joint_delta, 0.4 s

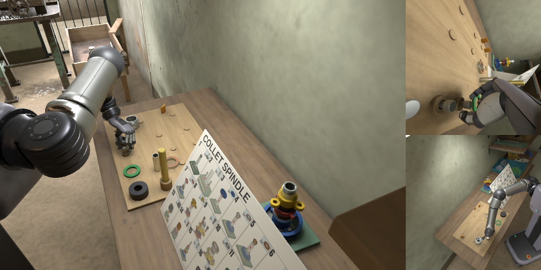R joints 102 -3 31 72 129 86 -41, 432 -75 44, -42 6 -91, -13 -99 0, 17, tips 13 18 104, 13 60 106, 5 37 62, -8 34 55. Torso joints 844. Base. Camera -279 -522 730, 76 17 -62, 21 -98 -1

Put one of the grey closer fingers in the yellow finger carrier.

R500500500500500499500492t500505500i500494500m500500500r500500500 B500500500
